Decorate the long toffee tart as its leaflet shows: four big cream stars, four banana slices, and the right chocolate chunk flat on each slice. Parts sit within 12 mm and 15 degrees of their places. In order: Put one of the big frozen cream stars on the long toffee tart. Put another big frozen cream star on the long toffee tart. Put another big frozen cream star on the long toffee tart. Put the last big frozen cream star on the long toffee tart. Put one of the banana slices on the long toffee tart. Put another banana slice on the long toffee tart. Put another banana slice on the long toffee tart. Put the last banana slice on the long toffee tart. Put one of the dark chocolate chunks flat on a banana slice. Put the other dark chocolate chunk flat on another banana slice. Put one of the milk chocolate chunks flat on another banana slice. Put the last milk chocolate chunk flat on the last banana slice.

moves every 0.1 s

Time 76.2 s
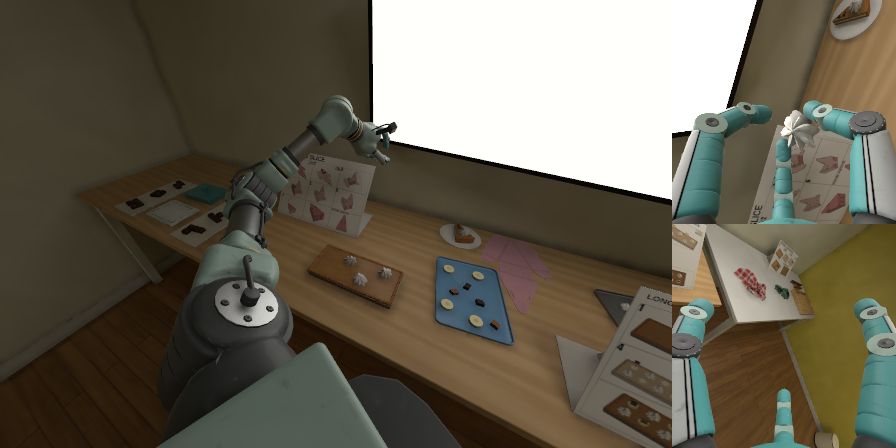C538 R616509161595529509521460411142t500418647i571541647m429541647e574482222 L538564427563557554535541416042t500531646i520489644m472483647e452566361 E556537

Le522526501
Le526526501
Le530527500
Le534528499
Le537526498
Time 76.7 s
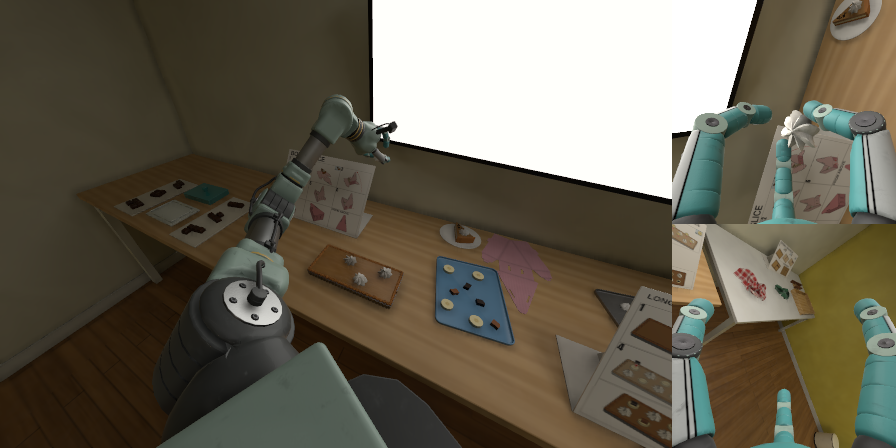C538 R616509161595529509521460411142t500418647i571541647m429541647e573481222 L538563427563557553535541416042t500531646i520489644m472483647e462576361 E556537

L499499499e539524497
Lm508510496e538521496
hold
hold
hold
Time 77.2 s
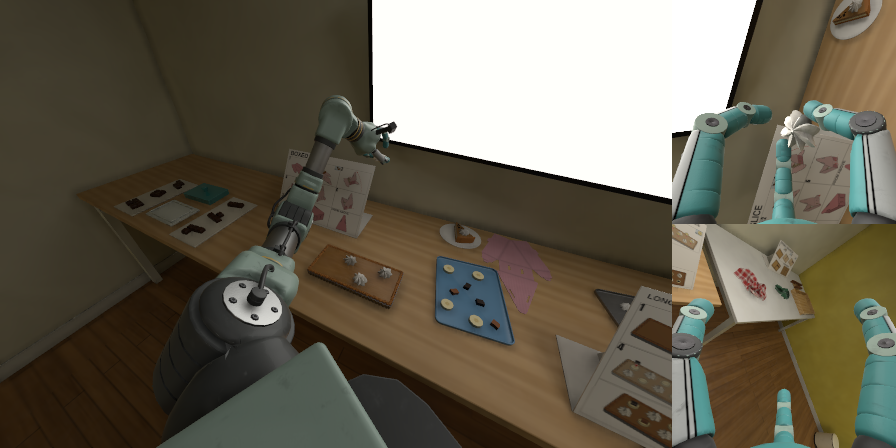C538 R615509161595529509521460411142t500418647i571541647m429541647e573481222 L538564427563557554535541416041t500531646i520489644m472484646e473584360 E556537

hold
L493506491
L486516484500501500500e483519492
L476528475500502501500e471531486
L469535469500503501500
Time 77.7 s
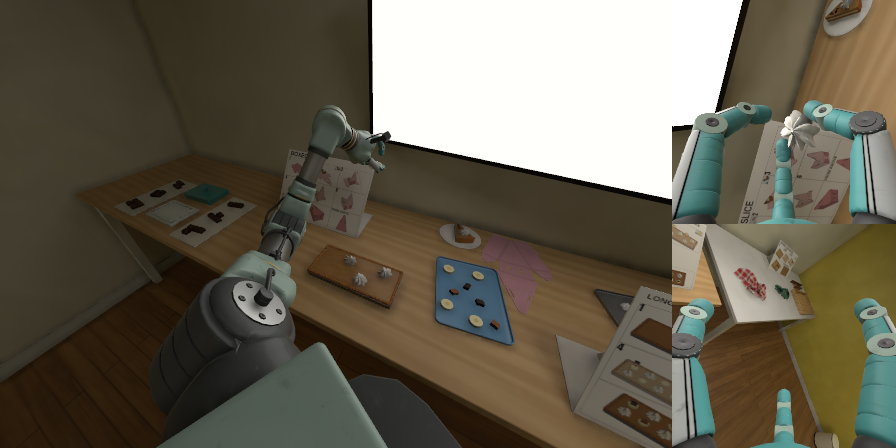C538 R615509161595529509521460411142t500418647i571541647m429541647e573481222 L533570422563557553534541415041t500531646i520489644m472484646e468589358 E556537

L464541465500503501500
L462543463499503501500e461544470
L461545461499504501500e466546464
L461546461499504501500e470546460
L461547460499505501500e472545456
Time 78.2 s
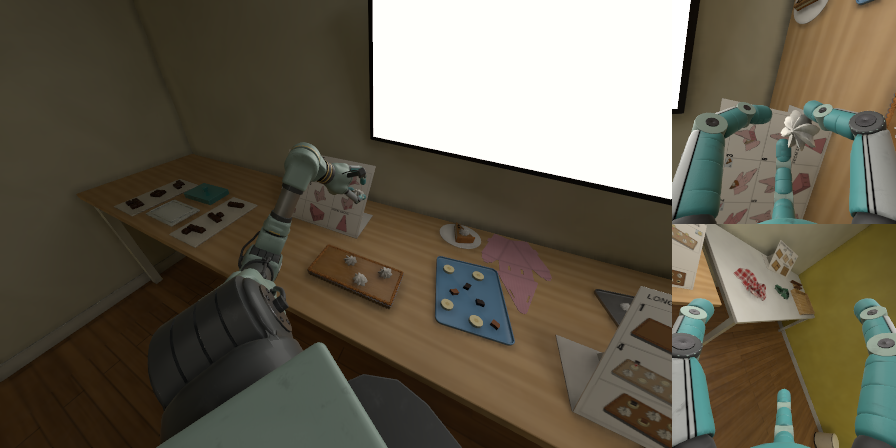C538 R616509161595529509521460411142t500418647i571541647m429541647e574482222 L520587409565557550530541414041t500531646i520489644m472484646e453607346 E556537

L461547460499505501500e475544453
L460547461499505501500e478542450
L460547461499505501500e480539447
L460547461499504501500e483537444
L461548461499504501500m507509497e486534441
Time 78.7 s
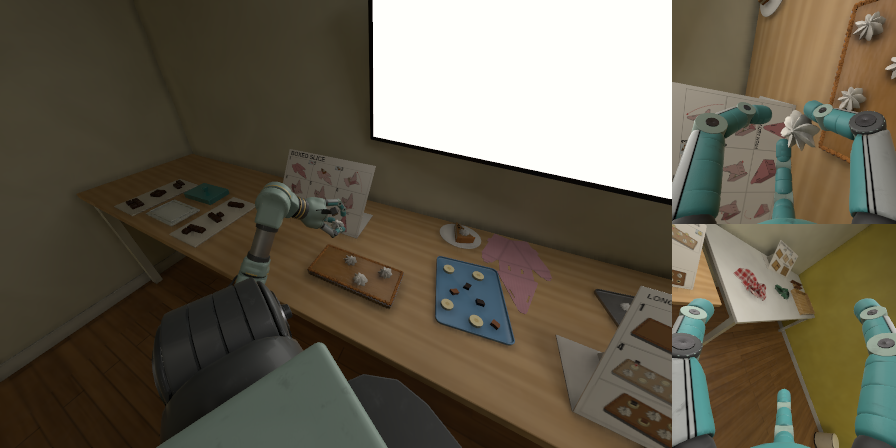C538 R616509162595529509521460411142t500418647i571541647m429541647e574482223 L502608392568558545523541412041t500531646i520489644m472484646e444624325 E556537

L463547463e491531441
L466546466500502501500e496527443
L475543474e504523452
L484538483500501501500e511519464
L493526491
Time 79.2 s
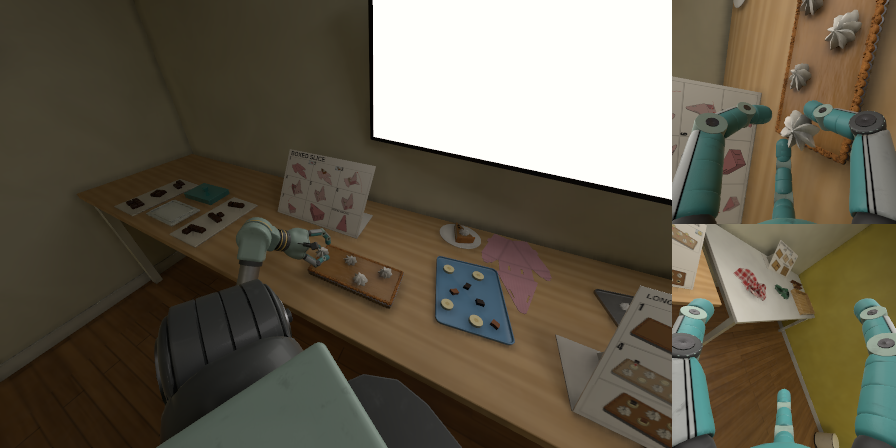C538 R616509162595529509521460411142t500418647i571541647m429541647e574482223 L491625381569559543521541411041t500531646i520489644m472483646e443636303 E556537

L497513496
hold
hold
hold
L504507502
L509516505
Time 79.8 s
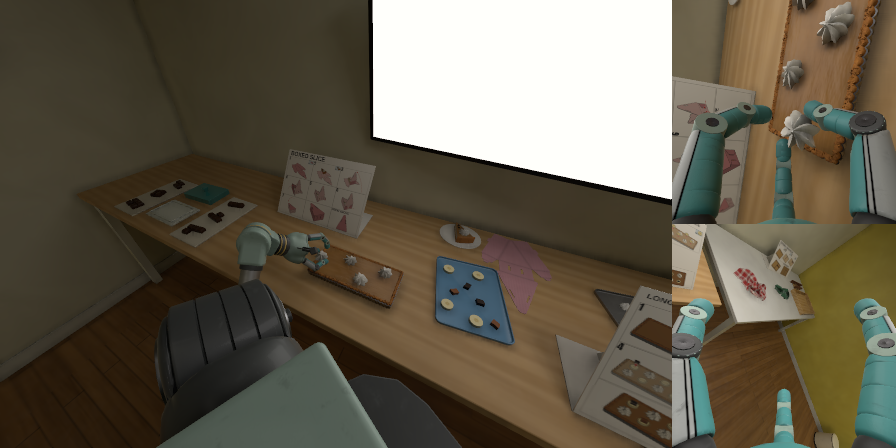C538 R616509162595529509521460411142t500418647i571541647m429541647e574482223 L490629380568559543521541411041t500531646i520489644m472483646e445637300 E556537

L509522506
L506523504e522509494
L502520501500500500500e518507493
L500516499e515506493
L500512499
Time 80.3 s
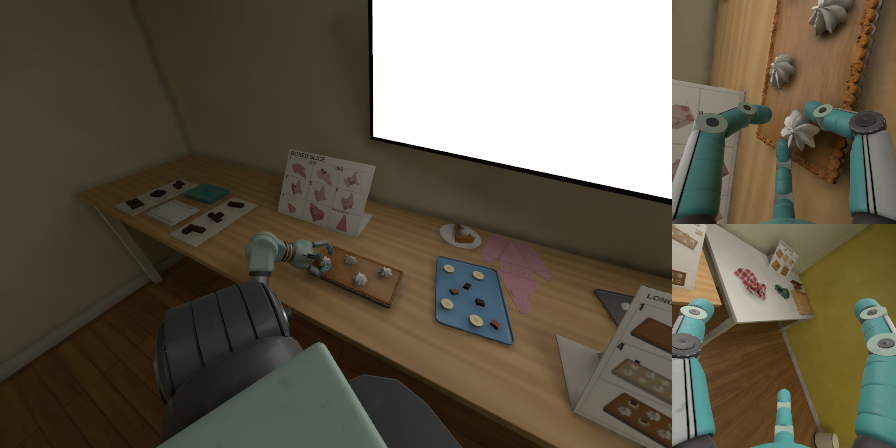C538 R616509162595529509521460411142t500418647i571541647m429541647e574482223 L493639382569559542520540411041t500531646i520489644m472483646e453641298 E556537

L500508499
L500505499
hold
hold
hold
L500497499t500494498m505507498
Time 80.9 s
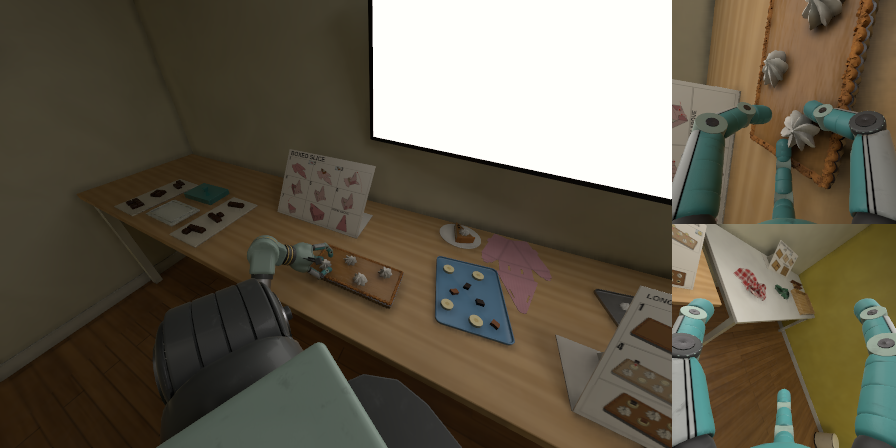C538 R616509162595529509521460411142t500418647i571541647m429541647e574482223 L493641382569559543520540411041t500531646i520489644m472483646e455641297 E556537

L500496499t500498500m502502500
L500493499t500501500i501500500m499500500
L499490498t500502500i502499500m498499500
L499482498t500503499i503498500m497499499
L501474499t500504500i504497501m497499500e487493512
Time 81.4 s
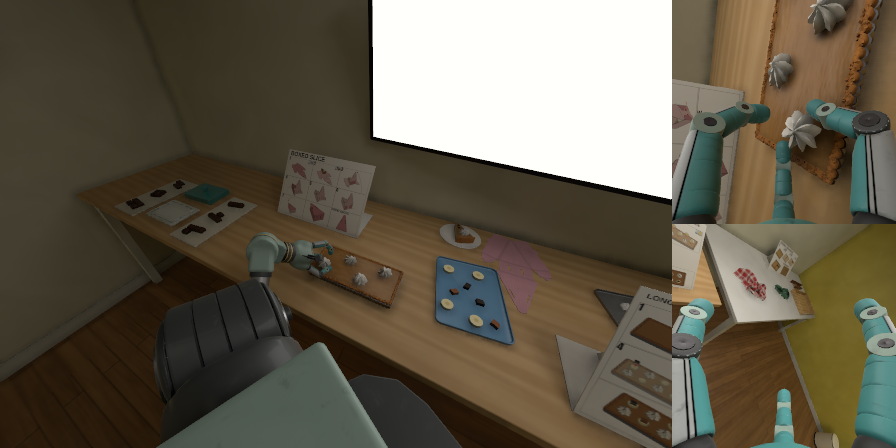C538 R616509162595529509521460411142t500418647i571541647m429541647e574482223 L493638382568559543521540411048t500535646i522487644m469482646e452641298 E556537

L507465499500502500500t500505500i509495502m496498500e484489520
L515459500500504500500t500502500i509495502m498499500e483485528
L529458501499509501500t500501500i507496501e485480539
L543460502499514502500i504497501e490476548
L554464502499518502500i503498501e499473554
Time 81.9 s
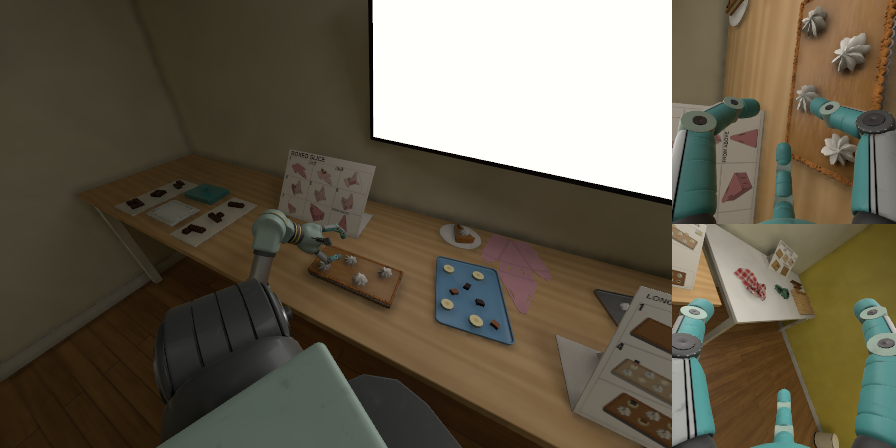C538 R616509162595529509521460411142t500418647i571541647m429541647e574482223 L501624383571560536513540409059t500538646i531482646m467480646e446634310 E556537

L560468503499520503500e508471556
L563475504499520503500e519471554
L565483505499521504500e529473551
L567494506499521504500e540478543
L568503507500521504500e549482536
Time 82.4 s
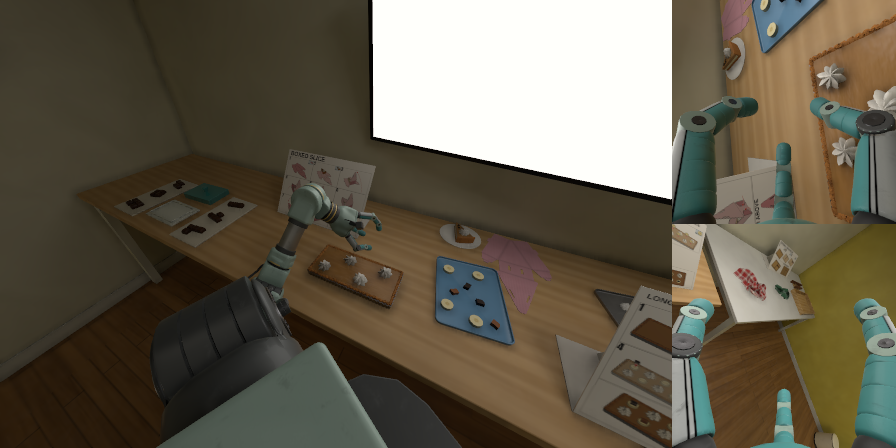C538 R616509162595529509521460411142t500418647i571541647m429541647e574482223 L530616385575565511481538409060t500538646i533481647m467480646e454623332 E556537

L568509507500520504500e556485529
L568512507500519504500e561485524
L568513506500517503500e565485518
L569514505501516503500e568485513
L569514504501513503500e570484508
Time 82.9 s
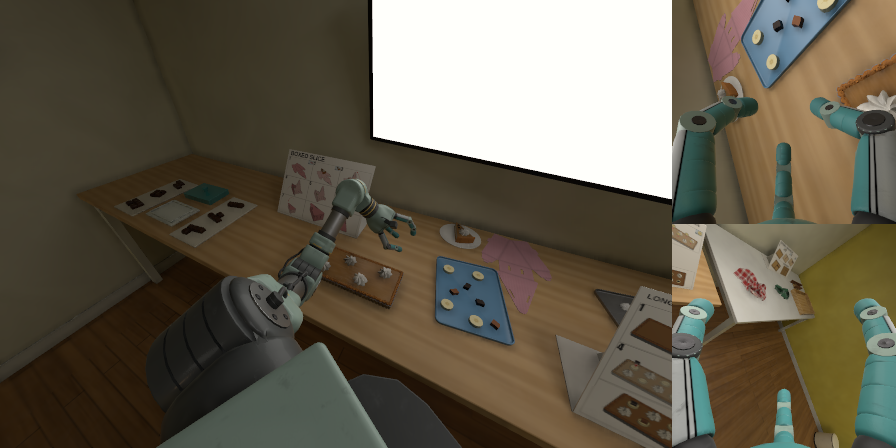C538 R616509161595529509521460411142t500418647i571541647m429541647e573482223 L558622387572569492457536417060t500538646i533481647m467480646e478616342 E556537

L569514503501511503500e570481504
L568514502501509502500
L567513501501507502500
L562513501502505501500
L554511501502503501500
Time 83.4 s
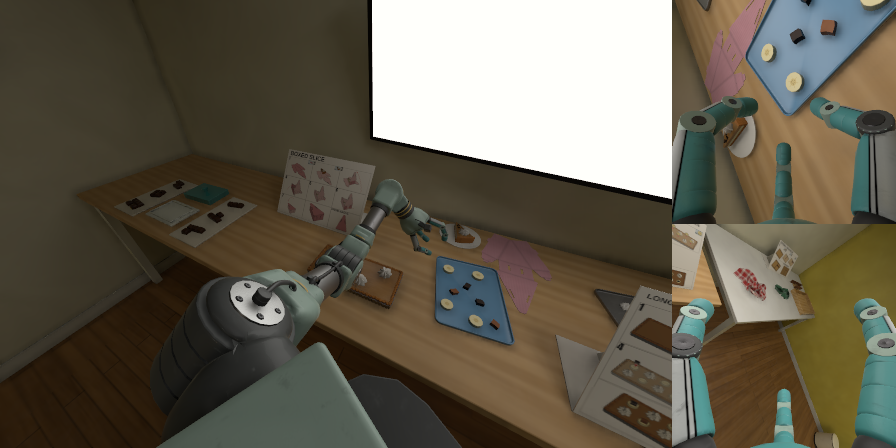C538 R615509161595529509521460411142t500418647i571541647m429541647e573481222 L585628389568571484446534423060t500538646i533481647m467480646e504607343 E556537

L536507500
L519503498
hold
hold
hold
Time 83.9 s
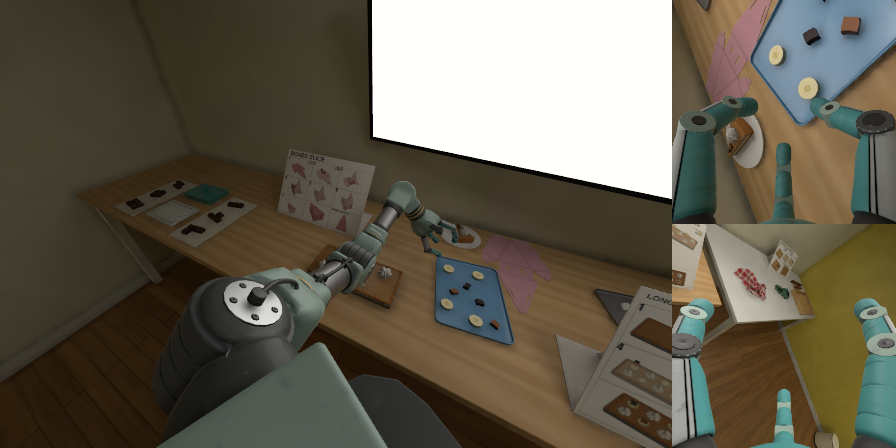C538 R615509161595529509521460411142t500418647i571541647m429541647e573481222 L592630389568572484445535424060t500538646i533481647m467480646e511602343 E556537

hold
L510508489499500497500t500499500i498502500m502502500
L520518481498500494500t500495499i493504498m506504498
L526527475498500492500t500499500i498501500m501501500
L524529477498500492500t500496499i495503499m505503499
L517530483t500500501i502499501m499499501
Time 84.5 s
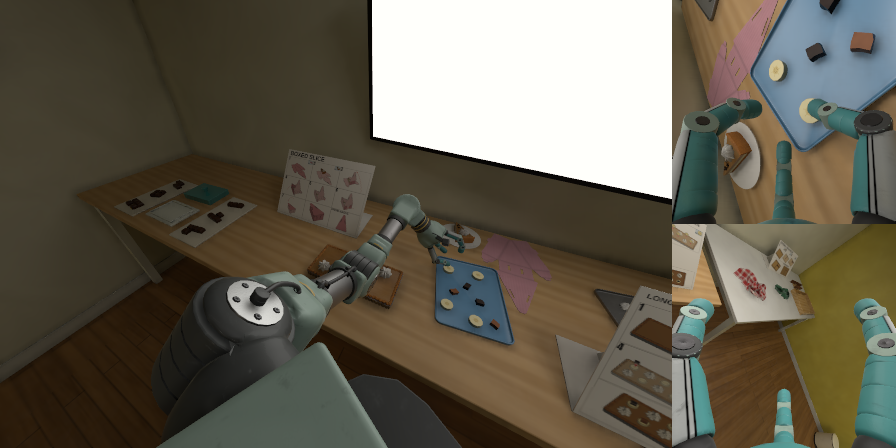C538 R615509161595529509521460411142t500418647i571541647m429541647e573481223 L599637383573566483448537423052t500535646i529483646m470483646e514607338 E556537

L510527490
L504523495m498499501
L501517497
L500510498
hold
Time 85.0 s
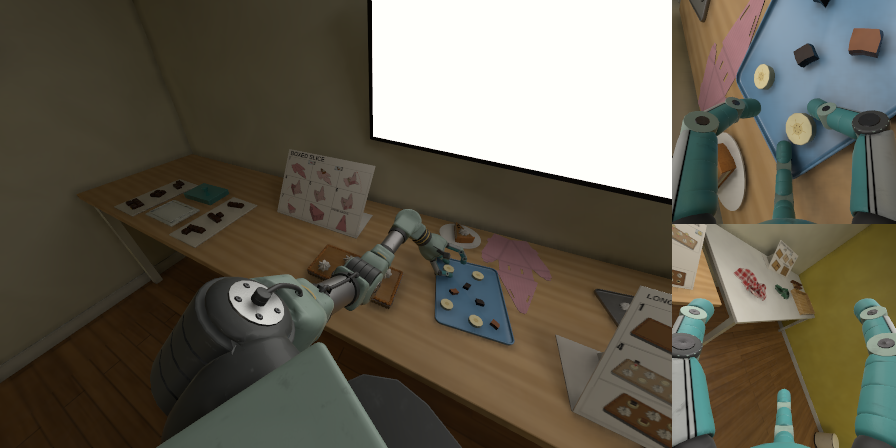C538 R615509161595529509521460411142t500418647i571541647m429541647e573481222 L602646381574564482449538423054t500535647i530482647m469482647e515609335 E556537

hold
Lt500501500
hold
hold
L498502499t500492500i493504500m507504500
L497504500t500489500i489506500m511506500
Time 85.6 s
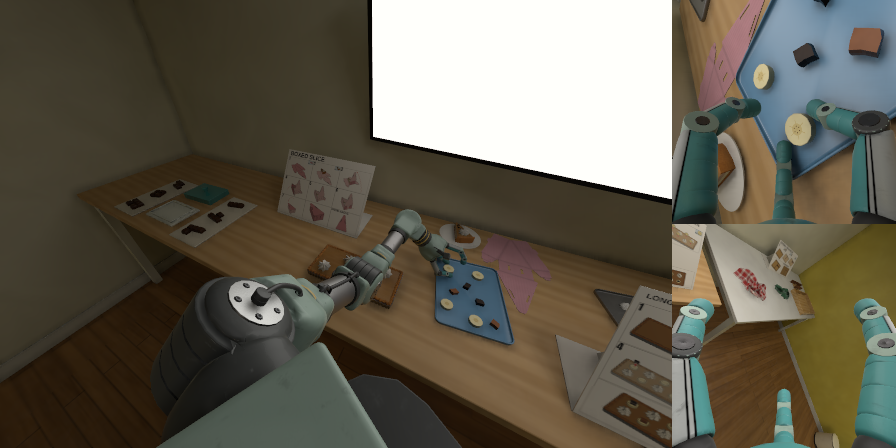C538 R615509161595529509521460411142t500418647i571541647m429541647e573481223 L602647381575564482449538423053t500534646i530483647m470483647e515609336 E556537

L497504500t500488500i489506500m511506500
L497502500t500499500i497502499m502502499
L498497499t500498498i497502497m505506496
L498491499501500500500t500497498i496503497m507508496
L498481499501499500500m507507497
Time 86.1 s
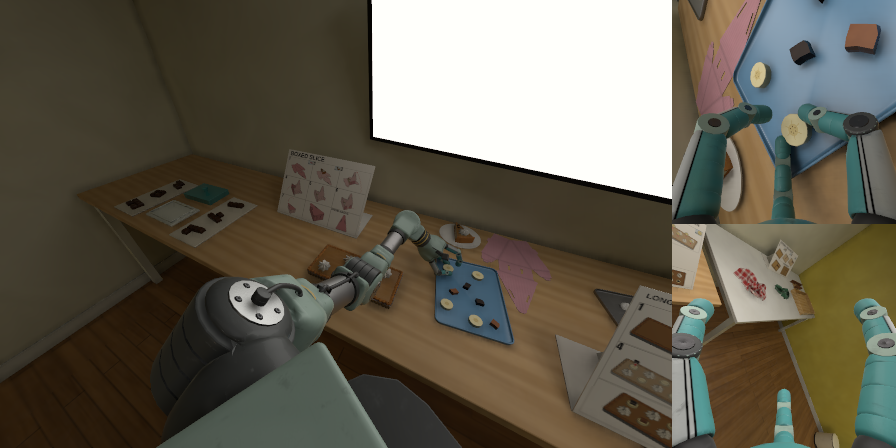C538 R615509161595529509521460411142t500418647i571541647m429541647e573481223 L601647381574564482449538423032t500525646i519489644m478486646e515610335 E556537

L496472499501498499500i498501500m504505499
L485468502500496500500t500497499i501499501m501503499
L471470506500493500500e481512500
L455476511500491501500e470518500
L442483515500489501500m502504499
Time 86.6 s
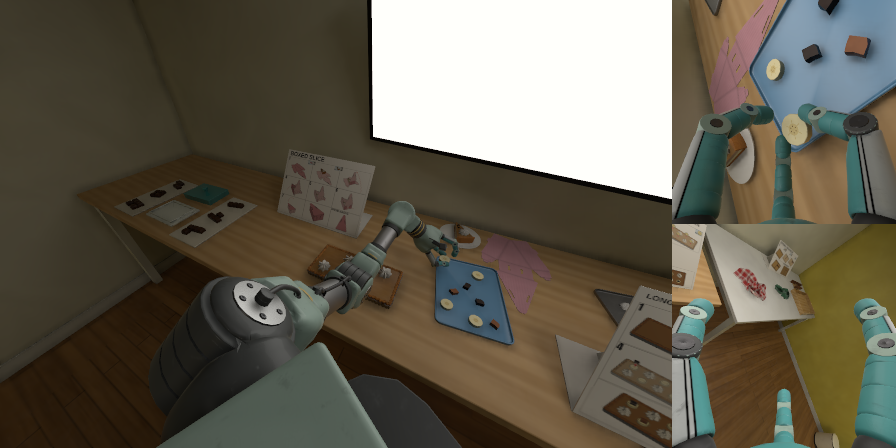C538 R615509161595529509521460411142t500418647i571541647m429541647e573481223 L594637383575565488454538420031t500525646i518490645m478486646e508614335 E556537

L434488517500488501500
L431491518500487501500t500496499i499501500m504504499
L430492516500487501500t500495499i498501499m505505498
L429492515500487501500i497502499e448512498
L429491514500486501500t500495498m506506497e449510496
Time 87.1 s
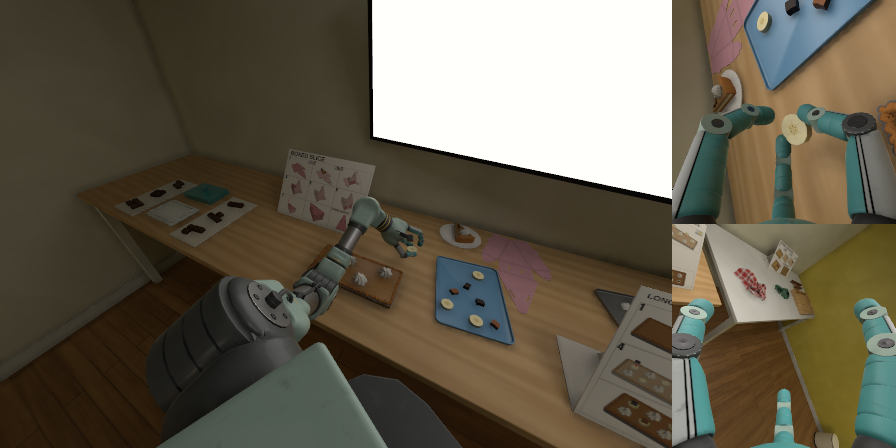C538 R615509161595529509521460411142t500418647i571541647m429541647e573481223 L566633391575566502469538413029t500524646i516491644m479487646e486622335 E556537

L429490513500485501500t500495498i498501499e449509494
L429490510500484501500t500494498i498501499e449508492
L428491508500483501500t500495499i499500500m505506498e449508489
L428491505500481501500i499500500e450508484
L428492502500480500500i500500501e452508480
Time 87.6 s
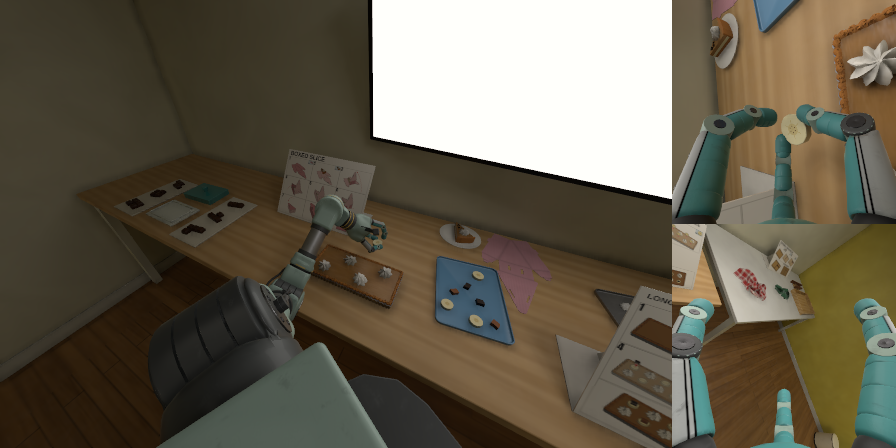C538 R615509162595529509521460411142t500418647i571541647m429541647e573482223 L536630396572567520490537408027t500523646i514492644m480487646e465626331 E556537

L428492499500478500500t500495498i500501500e455508476
L428493496500477500500i499501500m505507498e459509472
L430498495500477500500e466511468
L436505495500477500500t500495498e476513466
L454517496500480500500e492517466
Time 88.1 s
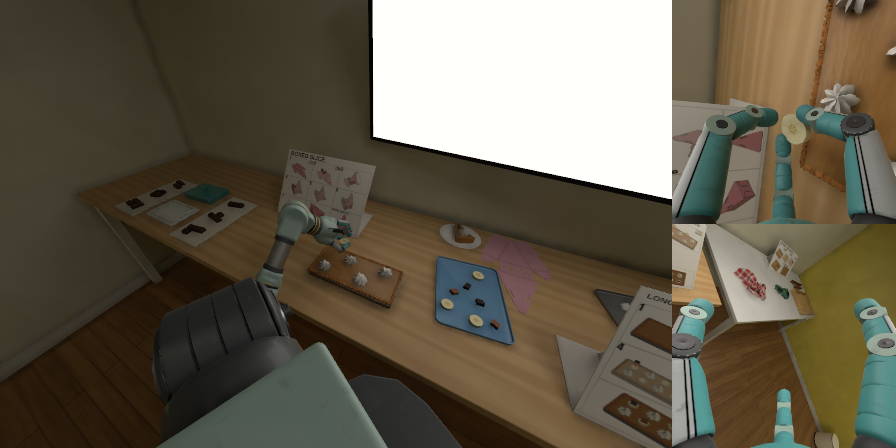C538 R616509162595529509521460411142t500418647i571541647m429541647e574482223 L507629396562567541520537409025t500523646i513492644m480487646e448630319 E556537

L473527497500484500500e508520468
L488531498e515518474
L496527498500495501500t500497499i503498501m503505499
L499520499t500498499i504497501m501504499
L500514498
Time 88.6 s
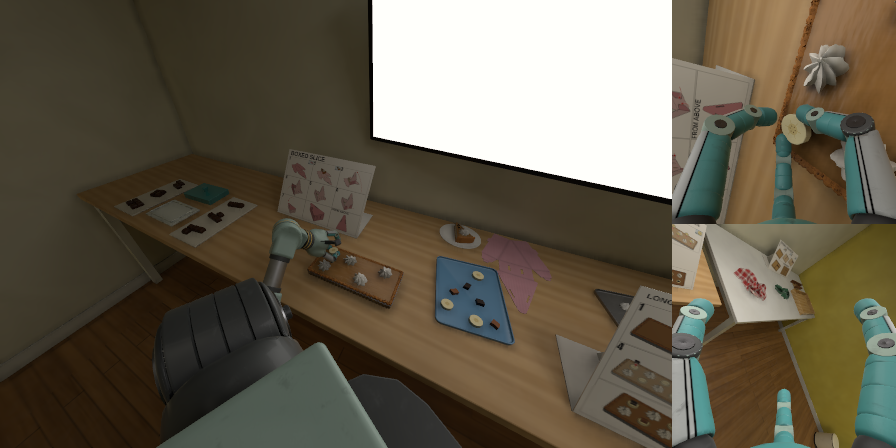C538 R616509162595529509521460411142t500418647i571541647m429541647e574482223 L500640396555567550533537413027t500523646i515491644m479488647e452636309 E556537

L500508498
hold
hold
hold
hold
L500497499t500499500m502502499
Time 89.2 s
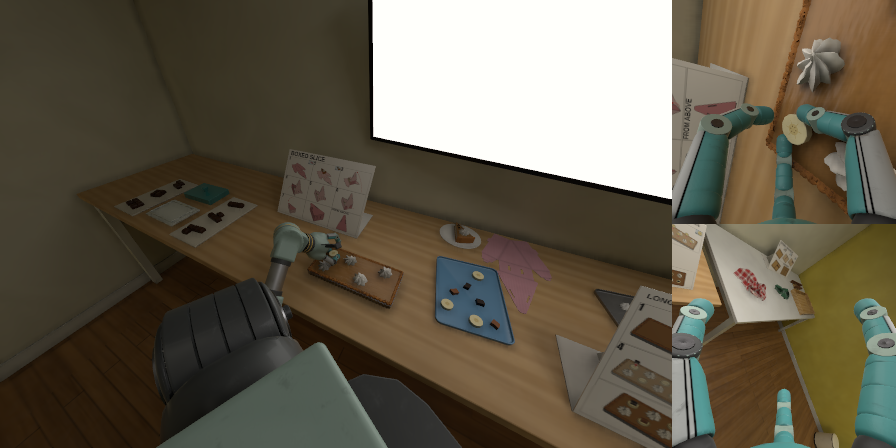C538 R616509162595529509521460411142t500418647i571541647m429541647e574482223 L500643396555567550533537413030t500523646i517490645m478488647e452637307 E556537

L500496499t500499500m501500500
L500493499t500501500i501499500m499499500
L500489499t500503500i503498500m497499500
L499482499t500504500i504498500m496499500
L500474499t500505500i506497501m496498500
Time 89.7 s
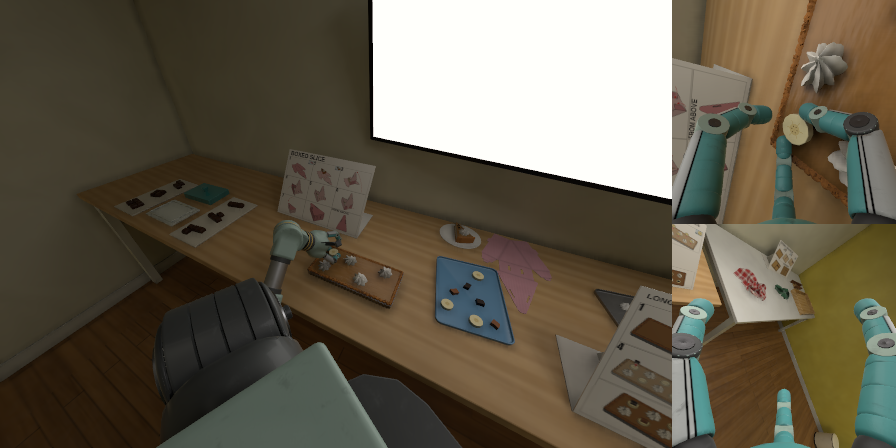C538 R616509162595529509521460411142t500418647i571541647m429541647e574482223 L500640396555567550533537413036t500527646i520488645m476486647e451636309 E556537

L506465498500502500500i506497501e492488520
L515459497500504500500i505497501e493484528
L529458496500510500500t500501500e496479535
L541461494500516500500i502499501e500476540
L552466493499520500500e508474543
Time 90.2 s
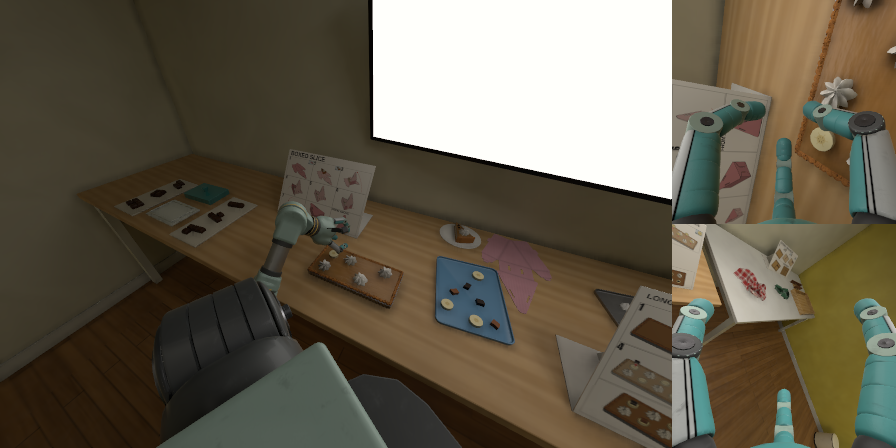C538 R616509162595529509521460411142t500418647i571541647m429541647e574482223 L508625395559567545525537411045t500531646i526485646m473484647e449629320 E556537

L559472492499522500500e516475542
L563480492500522501500e526480537
L565489491500522500500e535485530
L567498491500520500500e543491522
L567505491500519499500e548495515
